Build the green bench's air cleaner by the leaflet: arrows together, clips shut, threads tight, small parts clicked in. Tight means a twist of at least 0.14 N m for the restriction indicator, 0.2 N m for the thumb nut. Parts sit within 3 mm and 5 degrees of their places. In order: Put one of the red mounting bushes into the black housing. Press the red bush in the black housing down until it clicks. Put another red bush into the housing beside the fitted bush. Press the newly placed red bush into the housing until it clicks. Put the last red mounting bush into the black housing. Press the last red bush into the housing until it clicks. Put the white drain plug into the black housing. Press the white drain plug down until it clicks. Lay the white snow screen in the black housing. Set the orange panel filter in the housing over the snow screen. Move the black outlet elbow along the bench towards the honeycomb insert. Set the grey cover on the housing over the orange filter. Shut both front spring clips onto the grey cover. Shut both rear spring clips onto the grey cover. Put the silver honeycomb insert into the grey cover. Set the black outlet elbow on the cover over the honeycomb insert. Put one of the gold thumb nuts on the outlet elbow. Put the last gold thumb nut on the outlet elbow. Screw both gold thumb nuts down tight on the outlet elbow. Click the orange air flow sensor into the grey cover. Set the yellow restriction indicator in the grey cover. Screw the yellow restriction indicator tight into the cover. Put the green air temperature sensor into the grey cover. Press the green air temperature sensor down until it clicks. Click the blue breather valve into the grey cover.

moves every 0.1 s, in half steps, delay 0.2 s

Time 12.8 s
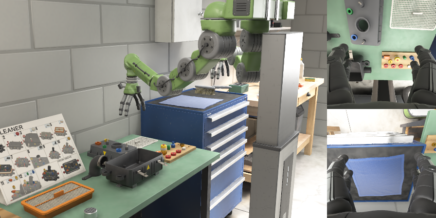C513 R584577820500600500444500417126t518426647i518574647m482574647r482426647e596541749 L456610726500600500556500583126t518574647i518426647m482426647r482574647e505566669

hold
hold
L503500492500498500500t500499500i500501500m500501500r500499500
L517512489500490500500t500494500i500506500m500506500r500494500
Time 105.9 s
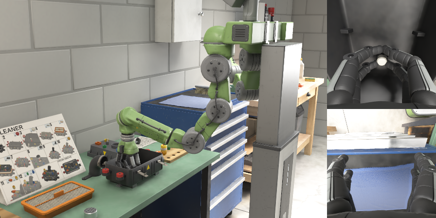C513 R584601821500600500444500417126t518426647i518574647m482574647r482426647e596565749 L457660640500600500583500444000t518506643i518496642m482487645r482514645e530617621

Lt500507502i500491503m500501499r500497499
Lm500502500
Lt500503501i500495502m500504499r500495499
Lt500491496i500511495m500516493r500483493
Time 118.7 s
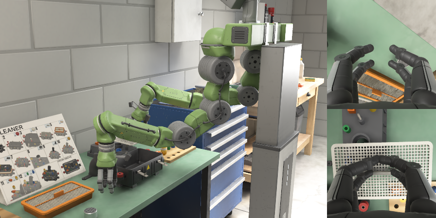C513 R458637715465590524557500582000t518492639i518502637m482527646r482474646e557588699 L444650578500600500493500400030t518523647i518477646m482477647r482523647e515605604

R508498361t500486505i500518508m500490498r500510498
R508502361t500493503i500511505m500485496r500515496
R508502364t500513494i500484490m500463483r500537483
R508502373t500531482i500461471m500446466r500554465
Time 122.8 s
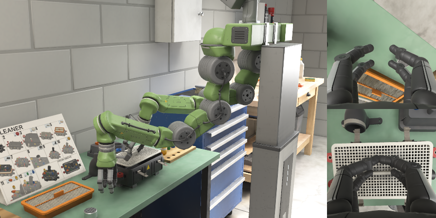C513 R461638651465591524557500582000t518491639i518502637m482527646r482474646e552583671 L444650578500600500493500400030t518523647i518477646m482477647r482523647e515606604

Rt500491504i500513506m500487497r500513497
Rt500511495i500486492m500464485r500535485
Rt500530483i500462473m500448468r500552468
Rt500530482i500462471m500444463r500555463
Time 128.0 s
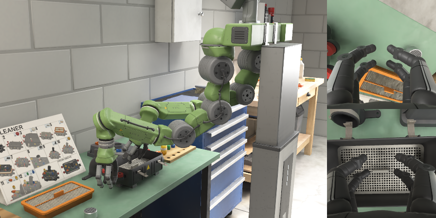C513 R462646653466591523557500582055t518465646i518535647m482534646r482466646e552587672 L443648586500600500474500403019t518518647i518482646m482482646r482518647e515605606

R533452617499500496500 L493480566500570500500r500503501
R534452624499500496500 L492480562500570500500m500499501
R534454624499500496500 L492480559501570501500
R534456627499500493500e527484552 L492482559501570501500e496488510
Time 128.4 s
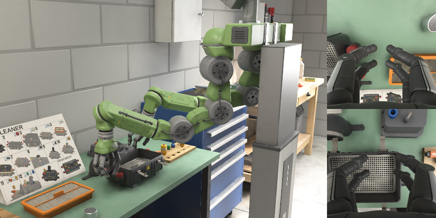C513 R467635673468592521556501583053t518466646i518535647m482534646r482466646e559588682 L440644600501600500432500427017t518517646i518483647m482483646r482517646e514602611

R534460627499502493500e511486528 L493484558501570501500e493484518
R534460627497502494500 L493484558501570501500
R535462629497500494500 L492484559501572501500
R534462630497500494500 L492484562500572500500
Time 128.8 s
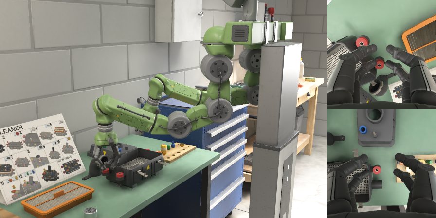C513 R473626699471594519557501582053t518466646i518535647m482534646r482466646e566587693 L438641613500600500405500469017t518517646i518483647m482483647r482517646e513598615

R534462630499500493500 L491482565500570500500
R535464629497500492500 L492484568501570501500
R535462629496502493500e489484551 L492488571501566501500
R534462627497502494500 L492490571501558501500
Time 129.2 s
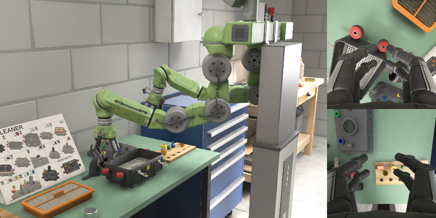C513 R480618726475595516556501583053t518466646i518535647m482534646r482466646e568584703 L436638626501600500402501520017t518517646i518483647m482483647r482517646e511594619

R534464627499500496500 L493494561501544501500
R535462626499500496500 L494496548501530501500
R537464627497500494500 L499498530500516500500
R535464626
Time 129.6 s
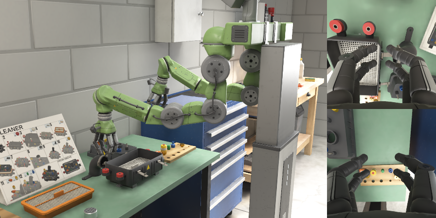C513 R487611753478597513556501583053t518466646i518535647m482534646r482466646e567579714 L433637640500600500417500555017t518517646i518483647m482483647r482517646e508591624

R534466619499500496500
R531468607
R524474583
R518484558501502499500
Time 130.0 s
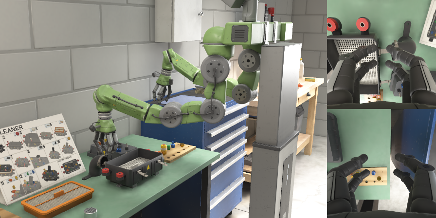C513 R494604778482598511556501583053t518466646i518535647m482534646r482466646e564571727 L433636642500600500419501559017t518517646i518483647m482483647r482517646e507590626

R510490530
R504494510
hold
hold
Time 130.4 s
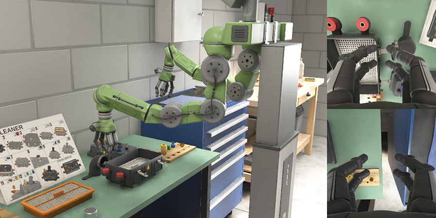C513 R496601789483598511557501582053t518466646i518535647m482534646r482466646e563566734 L433636642500600500419500559017t518517646i518483647m482483647r482517646e507590625

hold
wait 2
R503500497
hold
R501500499
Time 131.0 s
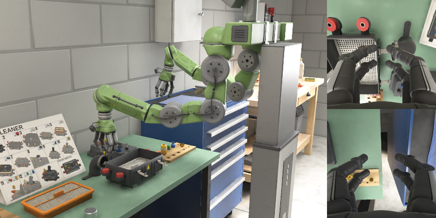C513 R496601789483598512557500582053t518466646i518535647m482534646r482466646e562566734 L433636642500600500419500559017t518517646i518483647m482483647r482517646e507590625

hold
hold
B500501500
B500507500
B500517500
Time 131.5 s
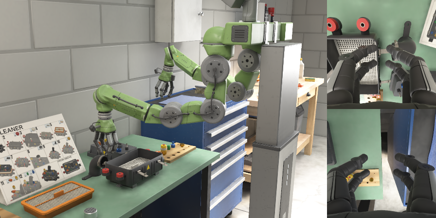C513 R496601789483598512557500582053t518466646i518535647m482534646r482466646e562566734 L433636642500600500419500559017t518517646i518483647m482483647r482517646e507590625

B501529499
B501539499
B501547500
B500554500
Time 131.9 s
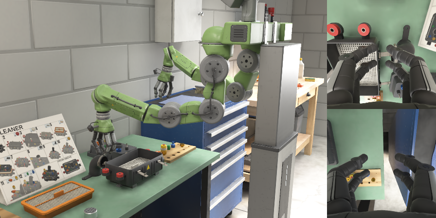C513 R494602785482598511557501582053t518466646i518535647m482534646r482466646e559566729 L430636638500600499419500559017t518517646i518483647m482483647r482517646e503590620

B501559499
B501561499
B501561499
B501560500
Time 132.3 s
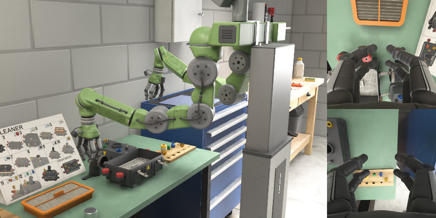C513 R480601766483598512557500582053t518466646i518535647m482534646r482466646e547566711 L417636619500600500419500559017t518517646i518483647m482483647r482517646e491590603

B501557499
B501551500
B500544499
B500535500
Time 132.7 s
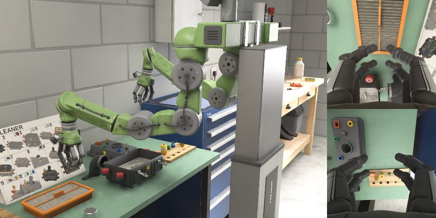C513 R466601746483598512557500582053t518466646i518535647m482534646r482466646e532566691 L402637599500600500419500559017t518517646i518483647m482483647r482517646e476590582

B500524500
B501512500
hold
hold
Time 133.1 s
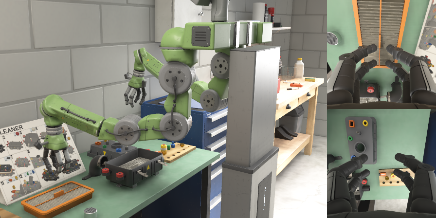C513 R457601733483598512557500582053t518466646i518535647m482534646r482466646e524566679 L393637586501600500420500559017t518517646i518483647m482483647r482517646e468590570

hold
hold
hold
L503522491
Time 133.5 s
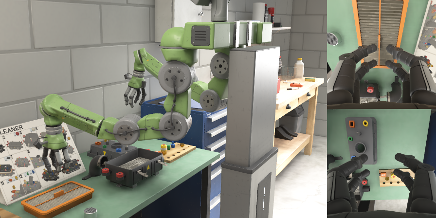C513 R458602734483598512558501582053t518466646i518535647m482534646r482466646e523566678 L394636587500600500420501559017t518517646i518483647m482483647r482517646e467590570

L506544489
L508550489
L508538491501500501500
L507522496
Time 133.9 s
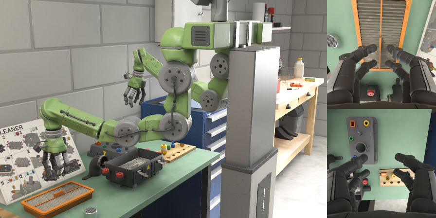C513 R457601733483598512557500582053t518466646i518535647m482534646r482466646e523566678 L394641585501600500420501559017t518517646i518483647m482483647r482517646e468593569

hold
L501500499
hold
L501502499
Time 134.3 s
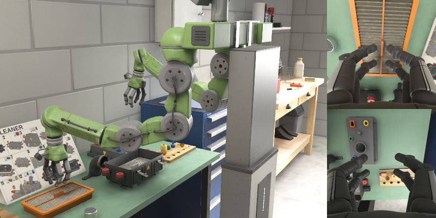C513 R457601733483598512557500582053t518466646i518535647m482534646r482466646e523566678 L394646584500600501420500559017t518517646i518483647m482483647r482517646e469596568

L503518500
L501538501499502501500
L501548501
L501546501
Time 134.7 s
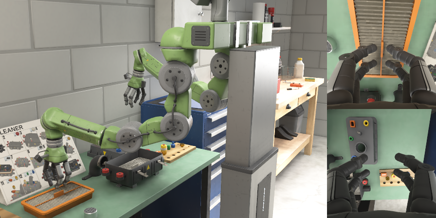C513 R457601733483598512557500582053t518466646i518535647m482534646r482466646e523566678 L394649584500600500420500559017t518517646i518483647m482483647r482517646e469597568

L501532501
L501518499
L501506499
hold
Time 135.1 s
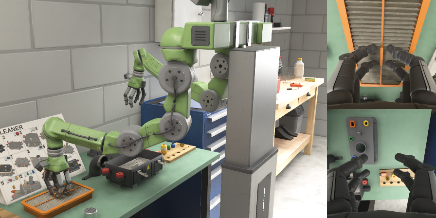C513 R457601733483598512557500582053t518466646i518535647m482534646r482466646e523566678 L394658585500600500420500560017t518517646i518483647m482483647r482517646e470600568

L503498500
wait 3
L501500499t500495500i500506500m500506500r500495500
L501502499
Lt500495500i500506500m500506500
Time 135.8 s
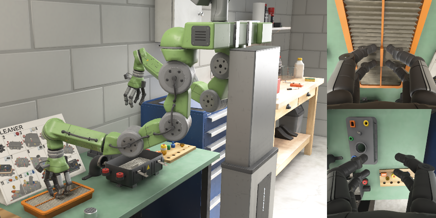C513 R457601733483598512557500582053t518466646i518535647m482534646r482466646e523566678 L394658585500600500420500560017t518517647i518484647m482483647r482517646e470601568

Lt500495500i500506499m500506499r500495500
Lt500495500i500506500m500506500r500495500
Lt500497500i500506500m500506500r500495500
Li500502499m500502499r500498499
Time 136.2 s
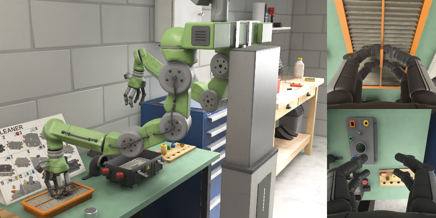C513 R457601733483598512557500582053t518466646i518535647m482534646r482466646e523566678 L394659585500600500420500560004t518510647i518490647m482490647r482511647e470601568

Lt500484492i500523487m500523487r500478488
Lt500470480i500540469m500540469r500460470
L503496500t500462470i500549454m500549454r500451455
L503478500t500463471i500548455m500548455r500452457
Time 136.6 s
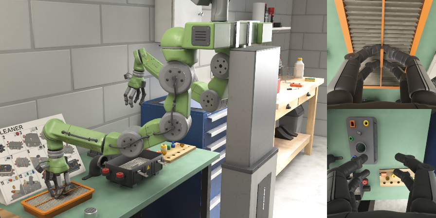C513 R457601733483598512557500582053t518466646i518535647m482534646r482466646e523566678 L394659585500600500420500560000t518509647i518492646m482492646r482509646e470601568

L506456503t500464473i500548456m500547457r500453459
L516432513
L530418524
L550414544
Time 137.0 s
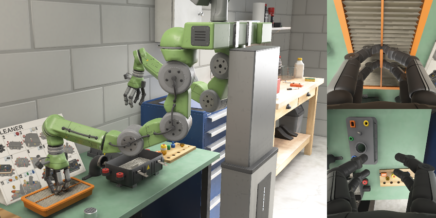C513 R457601733483598512557500582053t518466646i518535647m482534646r482466646e523566678 L395654585500600500420500560000t518507645i518493646m482493646r482508645e470600568

L568420562
L582434576500498497500
L590446580
L594460584500498497500
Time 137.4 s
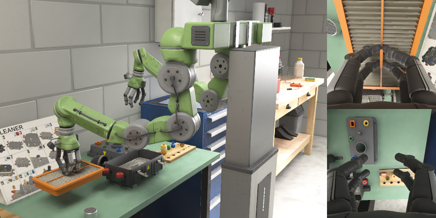C513 R457601733483598512557500582053t518466646i518535647m482534646r482466646e523566678 L406637595499600500420499560000t518507645i518493646m482493646r482508645e476595570

L595470586
L595478586501498499500
L598486586
L599492587500498497500
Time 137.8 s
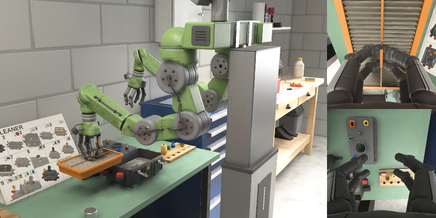C513 R457601733483598512557500582053t518466646i518535647m482534646r482466646e523566678 L424630612499600500419500559000t518507645i518493646m482493646r482508645e486592573

L599496587500498497500e526494520
L598500589501498499500e521498524
L597504584501498499500e519500527
L588510576e516502527
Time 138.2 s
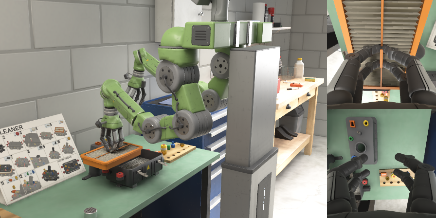C513 R457601733483598512557500582053t518466646i518535647m482534646r482466646e523566678 L444628631500600500418500558000t518507645i518493646m482493646r482508645e493592576

L577510567e510500527
L558510549e507500521
L538508532e504500516
L520504514e501500510
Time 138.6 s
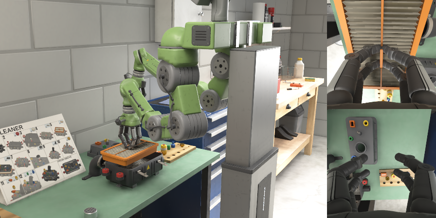C513 R457601733483598512557500582053t518466646i518535647m482534646r482466646e523566678 L461631646500600500418500557000t518507645i518493646m482493646r482508645e497592581

L509502503e499500504
Le497500503
hold
hold
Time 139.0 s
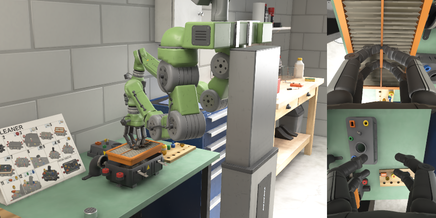C513 R457601733483598512557500582053t518466646i518535647m482534646r482466646e523566678 L465632650500600500418500557000t518507645i518493646m482493646r482508645e498592583

L499500499500500500500
L499506499499500499500
L496508499
L496508499
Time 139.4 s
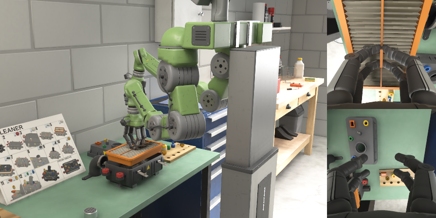C513 R457601733483598512557500582053t518466646i518535647m482534646r482466646e523566678 L464632649500600500418500557000t518507645i518493646m482493646r482508645e497592583

L499510499
L501512499
L503518497t500465474i500548455
L503526497
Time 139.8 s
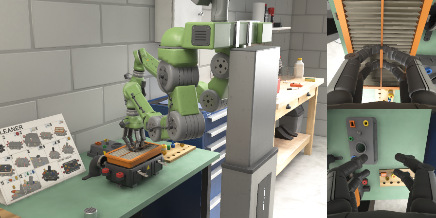C513 R457601733483598512557500582053t518466646i518535647m482534646r482466646e523566678 L464635650501600499418501557000t518507645i518493646m482493646r482508645e497593584

L501528499
L500528497
L500520497
L500512497
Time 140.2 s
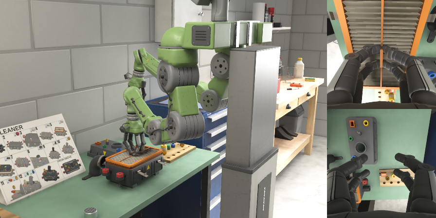C513 R457601733483598512557500582053t518466646i518535647m482534646r482466646e523566678 L464640650501600499418501557000t518507645i518493646m482493646r482508645e497596583

hold
hold
hold
Lt500472482i500540469m500540470r500462472
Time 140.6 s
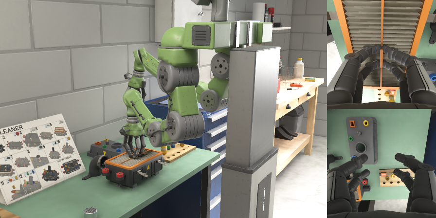C513 R457601733483598512557500582053t518466646i518535647m482534646r482466646e523566678 L464642650501600499418501557000t518507645i518493646m482493646r482508645e497598583

Lt500490495i500516492m500516492r500485493
Lt500501500i500500501m500500501r500500501
Lt500501500i500499500m500499500r500501500
Lt500501500i500499500m500499500r500501500
Lt500501499i500498499m500498499r500501499
Lt500503499i500497499m500497499r500503499
Li500496499m500497499
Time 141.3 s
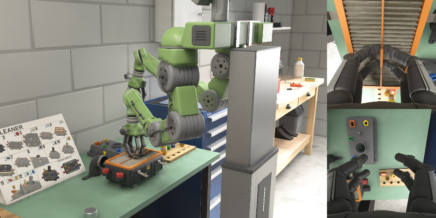C513 R457601733483598512557500582053t518466646i518535647m482534646r482466646e523566678 L464642650501600500418501557003t518510646i518491646m482491647r482510646e497598583

Lt500503500i500497500m500497500
L501498499i500498501
Lt500502501i500500501m500500501
Lr500499501
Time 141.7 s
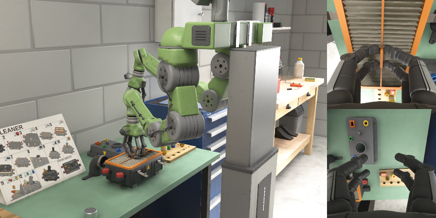C513 R457601733483598512557500582053t518466646i518535647m482534646r482466646e523566678 L464643650501600499418501557009t518512645i518487645m482488645r482513645e497598583

Lt500499500r500499500
Lr500499500
hold
Lt500499500
hold
L501500496m500500499
L500502494
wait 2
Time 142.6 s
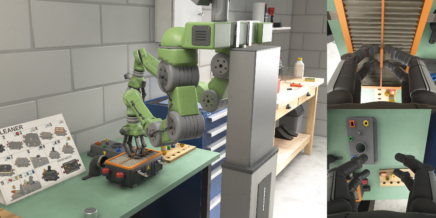C513 R457601733483598512557500582053t518466646i518535647m482534646r482466646e523566678 L464642650501600499418501557008t518512645i518488646m482488646r482512645e497598583

hold
L500480497t500507501i500492501m500493501r500506501
L496458499499494499500t500516501i500484501m500487501r500513501
L475452503497476500500t500519501i500481500m500482501r500518501
Re499502501 L453464507494454503500t500518500i500481500m500481500r500519500e473466530
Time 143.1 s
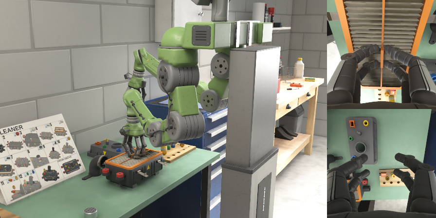C513 R457601733483598512557500582053t518466646i518535647m482534646r482466646e523566678 L464641649501600499418501557011t518513646i518487646m482487646r482513646e497597583

Re499504501 L438482509493438504500t500515500i500483500m500482500r500518500e466470537
L434494510492430503500i500489500e459480541
L435504509490426501500r500507500e456484541
L439506507490426501500e456484541
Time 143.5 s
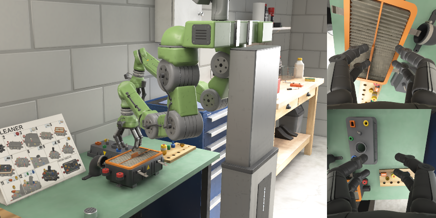C513 R457601733482598512557500582053t518466646i518535647m482534646r482466646e523566678 L455634651500600496405502531056t518536647i518464647m482465646r482534647e493591588

L442508507490426501500e455484537
R503498497 L443510506490424501500e454482536
L442510507490424499500
L439514507491426497500
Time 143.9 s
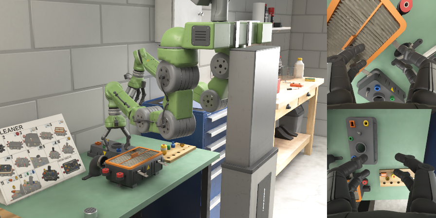C513 R457602733483598512557500582053t518466646i518535647m482534646r482466646e523567678 L442636653504599489402502478066t518541647i518459647m482459646r482541647e483587597

L436516507494432497500
L438516506496440496500
L449512506497456497500
L463510503499470499500
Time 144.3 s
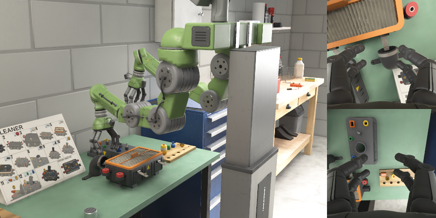C513 R457601733483598512557500582053t518466646i518535647m482534646r482466646e523567678 L429639655513598487427500432066t518541647i518459647m482459646r482541647e472585604

L480504500500484500500
hold
hold
hold
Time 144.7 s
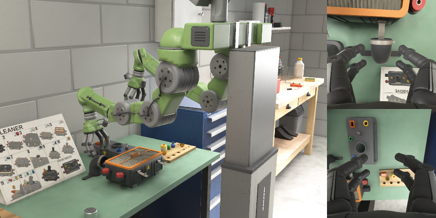C513 R457601733483598512557500582053t518466646i518535647m482534646r482466646e523567678 L421641656518598488446500416066t518541647i518459647m482459646r482541647e464583607

L507520496
L511542494
L513552493501502501500
L510546493
